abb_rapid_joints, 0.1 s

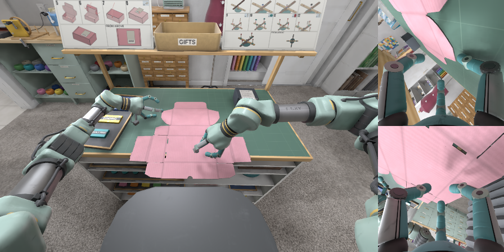R joints 91 41 -101 123 -116 61 70, 430 -53 73, 11 47 -88, -99 6 -9, 40, tips 0 -31 145, 24 14 144, -23 14 144. L joints 60 30 -49 50 -90 71 86, 702 174 54, 36 -79 -50, -16 48 -86, 73, tips 0 44 146, 39 -22 146, -39 -23 146. Torso joints 253. Base. Head 0 46. Camera 107 0 545, 69 0 -72, 0 -100 0
T_ROB_R: MoveAbsJ [90.6,40.7,-101.3,123.3,-116.0,60.8,70.3], vmax, fine, tool0;
T_ROB_R: g_MoveTo 40.3;
T_ROB_R: Set_thumb [0.0,-30.5,144.7];
T_ROB_R: Set_index [23.6,13.6,143.8];
T_ROB_R: Set_middle [-23.0,13.5,143.8];
T_ROB_L: MoveAbsJ [60.4,30.4,-49.3,49.6,-89.7,71.4,86.4], vmax, fine, tool0;
T_ROB_L: g_MoveTo 73.3;
T_ROB_L: Set_thumb [0.0,44.4,146.4];
T_ROB_L: Set_index [38.6,-22.3,146.2];
T_ROB_L: Set_middle [-38.9,-22.5,146.3];
Set_torso [253.4];
Set_base [0.0,0.0,0.0];
Set_head [0.0,46.0];

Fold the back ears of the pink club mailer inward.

T_ROB_R: MoveAbsJ [91.1,38.4,-103.1,126.3,-119.3,61.5,74.2], vmax, fine, tool0;
T_ROB_R: g_MoveTo 42.9;
T_ROB_R: Set_thumb [0.0,-28.5,145.7];
T_ROB_R: Set_index [21.6,12.6,144.8];
T_ROB_R: Set_middle [-21.0,12.5,144.8];
T_ROB_L: MoveAbsJ [60.4,30.5,-49.3,49.7,-89.7,71.4,86.5], vmax, fine, tool0;
T_ROB_L: g_MoveTo 73.5;
T_ROB_L: Set_thumb [0.0,44.7,146.4];
T_ROB_L: Set_index [38.7,-22.0,146.0];
T_ROB_L: Set_middle [-39.1,-22.2,146.1];
